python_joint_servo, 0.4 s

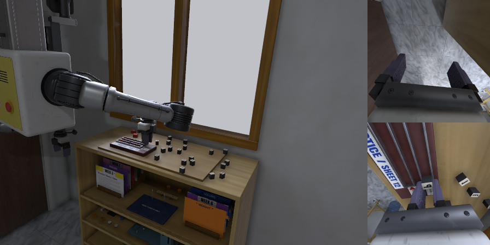R joints 71 43 -89 112 72 -84 -27, 457 -170 860, 0 0 -100, 99 14 0, 19. L joints -18 45 -12 120 36 -87 29, 278 353 694, 0 0 -100, 0 -100 0, 94. Torso joints 314. Base. Camera -394 -975 1326, 79 54 -29, 58 -81 6
right.servo_j([1.235, 0.742, -1.555, 1.958, 1.261, -1.470, -0.479])
right.gripper.move(0.019)
left.servo_j([-0.314, 0.787, -0.216, 2.101, 0.634, -1.526, 0.512])
left.gripper.move(0.094)
torso.move(0.314)
base.move(0.000, 0.000, 0.000)

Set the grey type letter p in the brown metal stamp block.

right.servo_j([1.228, 0.749, -1.555, 1.956, 1.259, -1.460, -0.489])
right.gripper.move(0.000)
left.servo_j([-0.313, 0.786, -0.217, 2.102, 0.633, -1.527, 0.512])
